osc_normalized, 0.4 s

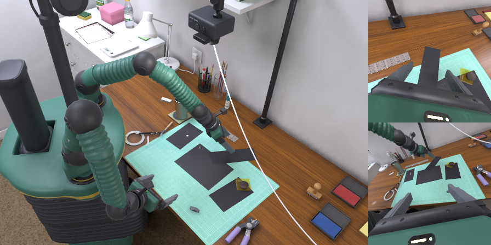R 340 -269 209, 56 61 -56, 67 -73 -14, 110. L 681 29 96, 60 -3 -80, -2 -100 2, 99. Base. Camera 301 -983 1223, 11 72 -69, 99 -14 2

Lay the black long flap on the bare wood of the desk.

[0.000, 0.000, 0.000, 0.000, 0.000, 0.000, -1.00, 0.072, -0.064, -0.071, 0.016, -0.029, 0.048, -0.81, 0.000, 0.000, 0.000]
